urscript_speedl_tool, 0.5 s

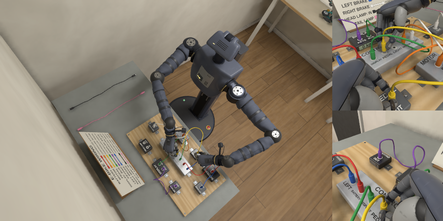R 238 1372 365, 51 82 -25, -42 -1 -91, 0, tips 14 37 124, 16 58 126, 7 44 65, -10 41 58, -20 38 54. L 381 1383 375, -16 83 53, 96 0 30, 0, tips 16 -37 124, 16 -58 125, 7 -45 62, -10 -43 56, -20 -38 53. Base. Camera 1448, 11 89 44, 99 -12 0

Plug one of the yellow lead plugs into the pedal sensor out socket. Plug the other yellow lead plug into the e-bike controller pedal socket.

speedl(in_tool([-0.015, 0.000, 0.023, 0.00, 0.00, 0.00]), a=5) # right
rq_move(255) # right
set_thumb([0.000, 0.000, 0.000]) # right
set_index([0.000, 0.000, 0.000]) # right
set_middle([0.000, 0.000, 0.000]) # right
set_ring([0.000, 0.000, 0.000]) # right
set_little([0.000, 0.000, 0.000]) # right
speedl(in_tool([-0.016, 0.001, 0.023, 0.00, 0.00, 0.00]), a=5) # left
rq_move(255) # left
set_thumb([0.000, 0.000, 0.000]) # left
set_index([0.000, 0.000, 0.000]) # left
set_middle([0.000, 0.000, 0.000]) # left
set_ring([0.000, 0.000, 0.000]) # left
set_little([0.000, 0.000, 0.000]) # left
set_base([0.000, 0.000, 0.000])
